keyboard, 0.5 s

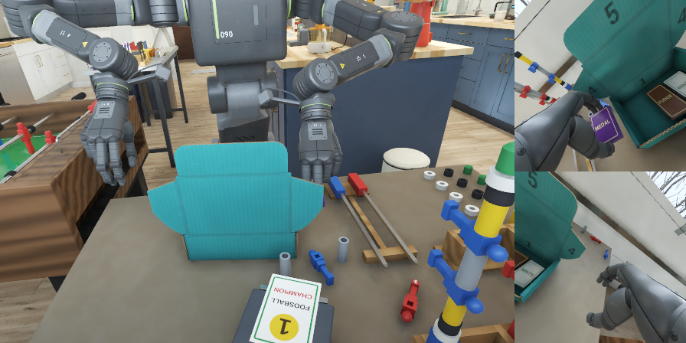R -284 284 548, 0 100 -2, -3 -2 -100, 60, tips 15 9 125, 24 84 125, 7 84 125, -10 40 67, -22 39 59. L 88 341 529, 0 100 -2, 6 2 100, 66, tips 15 -7 124, 23 -88 125, 6 -88 125, -10 -42 56, -22 -41 51. Base. Camera 450, -3 48 87, 100 5 0

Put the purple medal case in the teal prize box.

R> a1 L> a77 f24 s10 q2 x15
